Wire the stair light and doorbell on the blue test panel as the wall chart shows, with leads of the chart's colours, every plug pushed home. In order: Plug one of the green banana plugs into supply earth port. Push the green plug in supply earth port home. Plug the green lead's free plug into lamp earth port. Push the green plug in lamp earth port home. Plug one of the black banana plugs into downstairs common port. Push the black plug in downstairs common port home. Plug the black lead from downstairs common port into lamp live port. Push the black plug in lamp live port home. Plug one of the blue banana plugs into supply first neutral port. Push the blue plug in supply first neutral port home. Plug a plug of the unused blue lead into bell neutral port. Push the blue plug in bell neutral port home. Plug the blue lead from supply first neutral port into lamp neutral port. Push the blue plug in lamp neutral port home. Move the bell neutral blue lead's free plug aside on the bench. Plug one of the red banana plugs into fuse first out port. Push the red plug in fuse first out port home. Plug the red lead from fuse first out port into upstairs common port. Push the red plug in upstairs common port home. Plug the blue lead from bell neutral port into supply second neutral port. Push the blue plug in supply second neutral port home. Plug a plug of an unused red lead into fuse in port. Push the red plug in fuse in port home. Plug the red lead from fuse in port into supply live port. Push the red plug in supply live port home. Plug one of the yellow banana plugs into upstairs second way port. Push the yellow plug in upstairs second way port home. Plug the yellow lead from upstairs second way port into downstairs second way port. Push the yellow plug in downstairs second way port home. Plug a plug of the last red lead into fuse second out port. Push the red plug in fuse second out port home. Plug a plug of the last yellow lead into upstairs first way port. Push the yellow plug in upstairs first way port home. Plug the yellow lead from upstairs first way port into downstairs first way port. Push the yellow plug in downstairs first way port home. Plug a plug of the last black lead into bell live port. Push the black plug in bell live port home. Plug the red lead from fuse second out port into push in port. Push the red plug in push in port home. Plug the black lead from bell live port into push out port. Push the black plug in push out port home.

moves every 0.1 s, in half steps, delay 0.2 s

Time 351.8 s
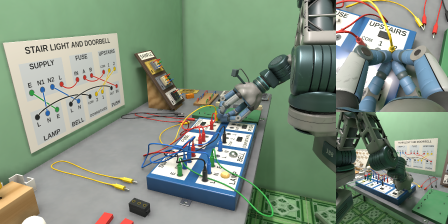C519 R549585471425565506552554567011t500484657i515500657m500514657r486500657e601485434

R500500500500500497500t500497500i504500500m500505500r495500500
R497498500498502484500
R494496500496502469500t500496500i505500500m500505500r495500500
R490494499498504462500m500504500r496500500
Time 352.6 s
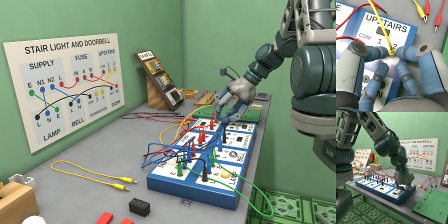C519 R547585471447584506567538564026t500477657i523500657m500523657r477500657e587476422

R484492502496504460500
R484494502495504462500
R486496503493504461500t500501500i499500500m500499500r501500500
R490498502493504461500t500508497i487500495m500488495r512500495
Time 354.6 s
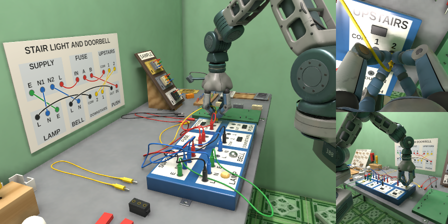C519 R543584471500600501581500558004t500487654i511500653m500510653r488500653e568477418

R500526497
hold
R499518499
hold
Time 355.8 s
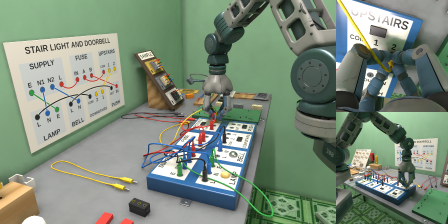C519 R543585471500600501581500558008t500485654i513500654m500512654r486500654e568478418

R501498499t500496502i507500503m500508503r494500503
R503478497i502500501m500502500r498500501
R503456494i499500500r501500500
R505436491
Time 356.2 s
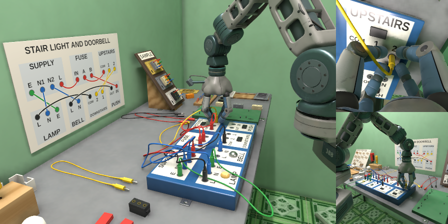C519 R543585471500600500581500558029t500476658i524500658m500524658r476500658e568477418

R507426493m500499500
R499422504
R483428520
R467450538499494499500
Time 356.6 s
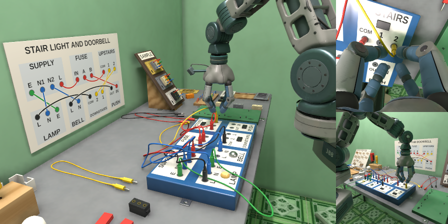C519 R544572470500600501581500558027t500477658i523500658m500523657r477500658e572473411

R452474551499486499500
R443498556500478500500
R440514557499470501500t500502500i499500500m500499500r501500500
R440526554499466501500t500505498i494500498m500494498r506500498
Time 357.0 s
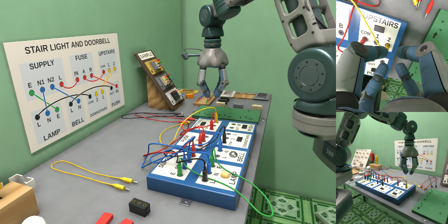C519 R536562478501600500577499564027t500477658i523500658m500523658r477500658e567475419

R443534551501466501500t500503500i497500500m500497500r503500500
R450546544501468501500t500503498i495500498m500495498r505500498
R457558536501468501500t500499500i501500500m500501500r499500500
R471564528501474501500t500500501i500500501r499500500e475544532
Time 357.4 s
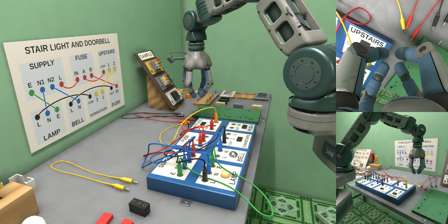C519 R523570490501600500558500582019t500480657i519500657m500519657r481500657e560484432

R485562516501480501500t500499501i501500501m500502501r499500501
R493550504
R497538503501496501500
R500520500
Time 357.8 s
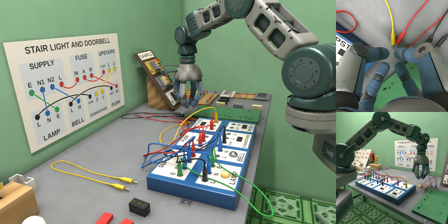C519 R519582494501600500545500589021t500480658i520500657m500520657r480500657e556491437

R501506499
hold
hold
R491512497501500493500
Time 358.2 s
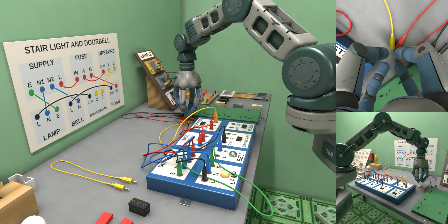C519 R519585494500600500544500590021t500480657i520500657m500520657r480500657e555492438

R486524495504498487500
R480530495508496477500
R483530495509494473500
R486530492509494476500
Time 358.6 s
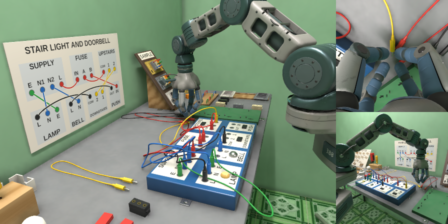C519 R517588493506600502543495590021t500480657i520500657m500520657r480500657e550496437

R491530495508496480500
R497522497
R500516500
R506506503
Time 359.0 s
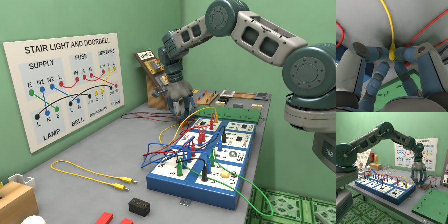C519 R515594492522597508539484591021t500480657i520500657m500520657r480500657e541503437

R507502504
R509500505
R510500504
R507500501
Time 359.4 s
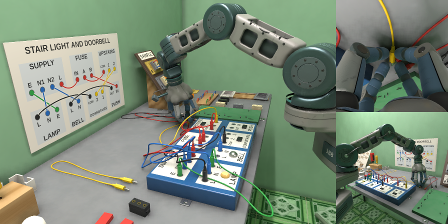C519 R516595493522597508539483591021t500480657i520500657m500520657r480500657e542503437

hold
hold
hold
Rt500505500i495500500m500495500r505500500
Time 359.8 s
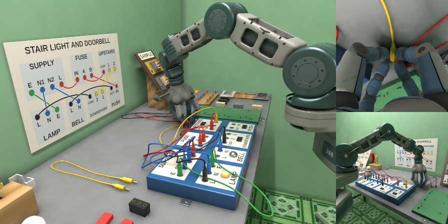C519 R517596493522597509538483591021t500480657i520500657m500520657r480500657e542502437

hold
Rt500505500i495500500r505500500
Rt500505500i495500500m500495500r505500500
Rt500505500i495500500m500495500r505500500
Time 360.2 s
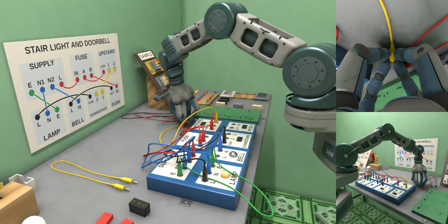C519 R517596493522597509539483591012t500484658i516500658m500516657r485500657e542502437

Rt500506500i494500500m500495500r505500500
Rt500506499i493500499m500495500r505500500
Rt500502499i492500499m500494500r506500500
Ri494500498m500494499r506500499
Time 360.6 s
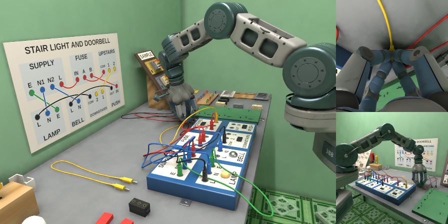C519 R517595493522597509539483591006t500487659i513500659m500512658r488500658e542502437

Rt500507496i491500495m500494496r507500496
Rt500512495i485500491m500487492r513500492
Rt500516492i478500487m500481488r519500487
Rt500516491i478500486m500481488r519500487
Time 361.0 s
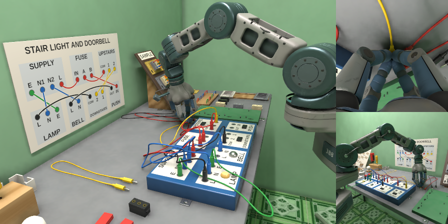C519 R517595493522597509539483591005t500487659i512500659m500511659r490500659e542502437

Rt500516491r519500488
hold
hold
R501490501t500521487i470500480m500475483r526500482
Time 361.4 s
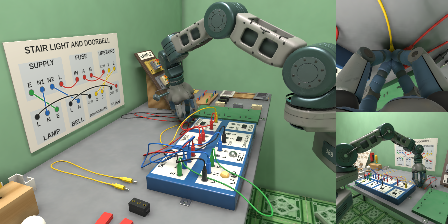C519 R517595493522597509539483591003t500487659i513500659m500509657r491500657e542502437

R501476499t500523486i467500478m500472481r528500480
R503454497499500504500i467500477m500472480r529500480
R503436497496500513500
R508420494492502520500t500523486
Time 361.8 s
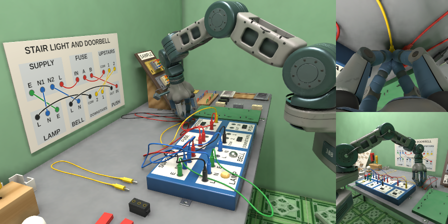C519 R517590493521597508539484591002t500488659i513500659m500509657r491500657e544499436

R511410488491502524500
R516410477488502527500
R520416464489504529500
R530428451489504529500
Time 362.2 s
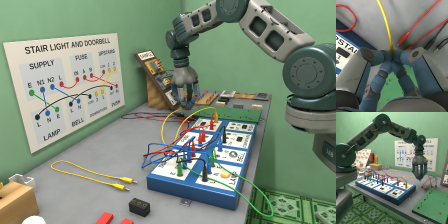C519 R519573491505600502541496591002t500488659i513500659m500509657r491500657e555487432

R535440437488502530500
R539456427486502529500
R539468424486504529500
R539478421488504530500
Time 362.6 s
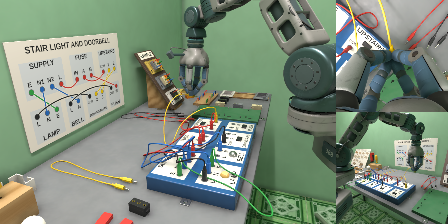C519 R526560478484599496543511590002t500488659i513500659m500509657r491500657e570475422

R539484418488502530500
R539494416488502530500
R536502416489502529500
R535510417489502529500
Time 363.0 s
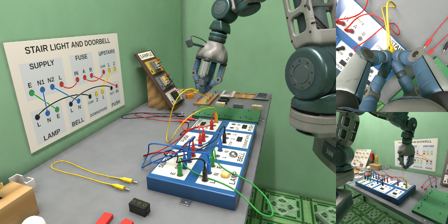C519 R532556463466594490541524588002t500488659i513500659m500509657r491500657e581469409

R535516417489502529500
R534528421489502529500
R531540430489502529500
R526560450489502529500
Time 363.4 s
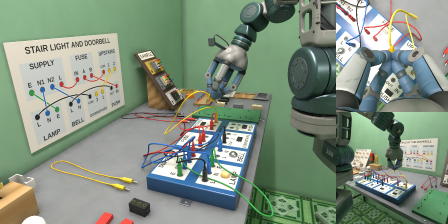C519 R540559444445582485535540585002t500488659i513500659m500509657r491500657e586466401

R519576471491502527500e544534575
R514574488492502523500e550550581
R510562493495500514500
R504546498497500506500
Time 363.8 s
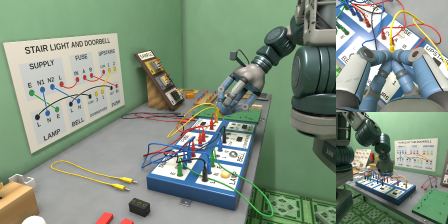C519 R544573436429568481527552581002t500488659i513500659m500509657r491500657e595472413

R501530501499500501500
R500514500
R501504499
hold
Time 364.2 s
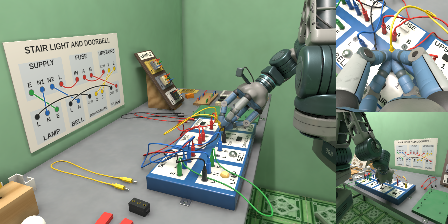C519 R545580436427565480526554580002t500488659i513500659m500509657r491500657e598477420

hold
R503508497t500521488i469500480m500475483r526500483
R504516496t500520489i471500482m500477485r524500484
R504516498t500519489i473500483m500479486r522500485
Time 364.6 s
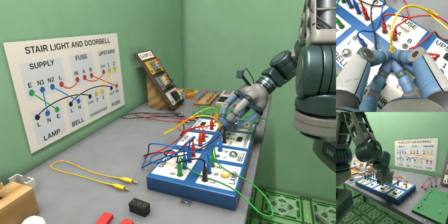C519 R545580436427566480526553581002t500488659i513500659m500509657r491500657e598477420

R503510500t500518490i474500484m500480487r521500486
R501506501t500517490i475500485m500481488r520500487
R503508503
R503510503t500517491i476500486m500482489r519500488
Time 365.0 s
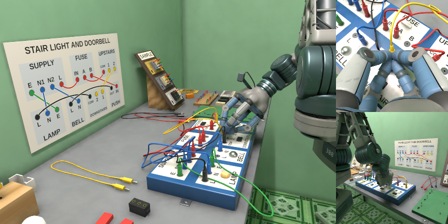C519 R546583435427565480525554581002t500488659i513500659m500509657r491500657e599479422

Rt500516491
R504500501
R510498504i477500486m500482489
R514498505
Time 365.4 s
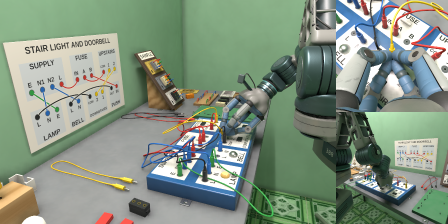C519 R546584436427566480526553581002t500488658i513500659m500509657r491500657e599479423

R516498507r518500489
R513500507
R510500507
R507502504
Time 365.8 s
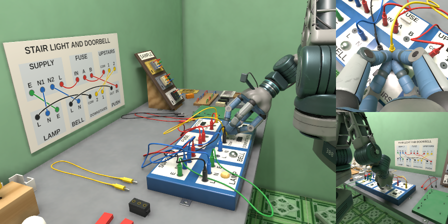C519 R549583437427565480526553581002t500488658i513500660m500509657r491500657e601479423

hold
hold
hold
R501502501t500524486i464500475m500470479r530500478
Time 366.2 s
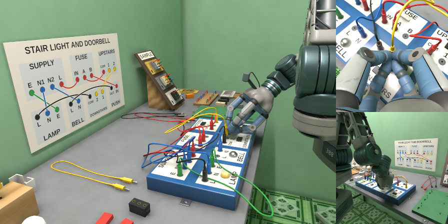C519 R550583438427565480526553580002t500488658i513500659m500509657r491500657e601479423

R501504501t500534475i451500456m500457461r543500460
R501506501t500537471i448500449m500454454r547500453
R501508501t500537470i448500448
R500508503r546500453
